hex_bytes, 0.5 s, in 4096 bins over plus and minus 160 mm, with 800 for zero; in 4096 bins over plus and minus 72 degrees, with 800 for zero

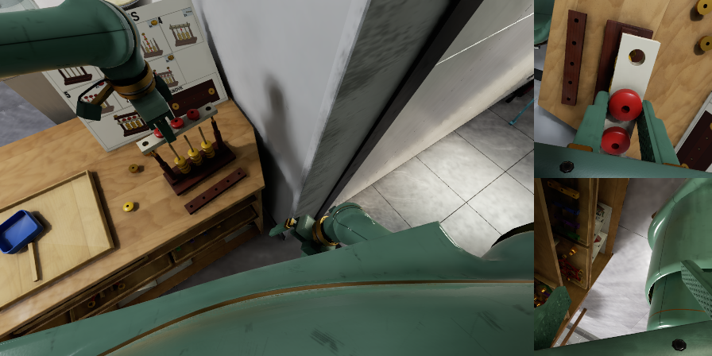R 63 646 119, -57 82 -6, 75 48 -46, 110. L -222 392 313, 0 100 0, -63 0 78, 29. Camera 1323, 0 89 45, 100 0 0

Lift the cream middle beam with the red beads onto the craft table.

80080080080080080000089E98B7D5800800800FF3
